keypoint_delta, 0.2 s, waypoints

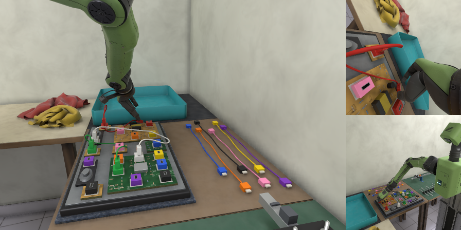R -150 288 845, 42 88 23, -48 -1 88, 16, tips 15 25 124, 15 69 126, 7 43 74, -10 40 66. Base. Camera 359, 0 32 95, 100 1 0

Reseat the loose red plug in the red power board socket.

R507491508503500490499502498t500500500i500500500m500500500r500500500
